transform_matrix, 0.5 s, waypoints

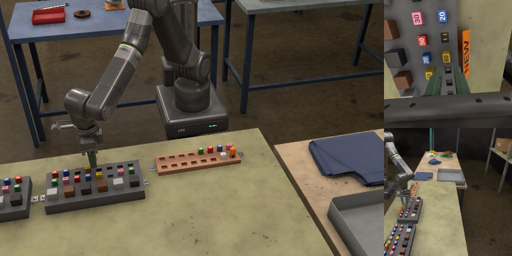R 414 -412 79, -1 2 -100, -100 1 1, 21. Base. Camera 1478 -339 971, -78 18 -60, 23 97 0
matrix: -0.008 -1.000 -0.009 0.414 -1.000 0.008 0.016 -0.412 -0.016 0.009 -1.000 0.079; gripper: 0.021
base: 0.000 0.000 0.000

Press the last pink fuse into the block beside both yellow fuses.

matrix: -0.008 -1.000 -0.010 0.403 -1.000 0.008 0.017 -0.220 -0.017 0.010 -1.000 0.081
